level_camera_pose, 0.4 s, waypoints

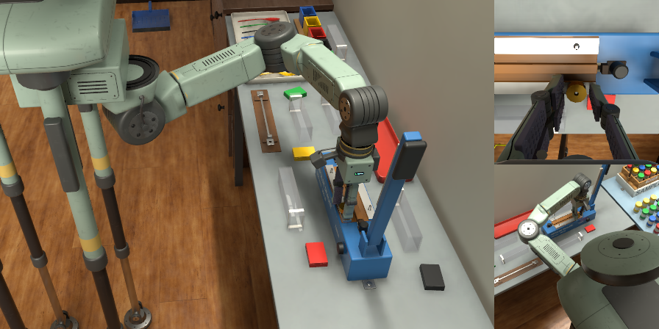R 211 819 822, 0 100 0, 11 0 -99, 32. Base. Camera 921, 0 66 76, 100 -1 0
R553705456500600500511500401032 B500500500

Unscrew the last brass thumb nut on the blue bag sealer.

R553705456500600500491500400013
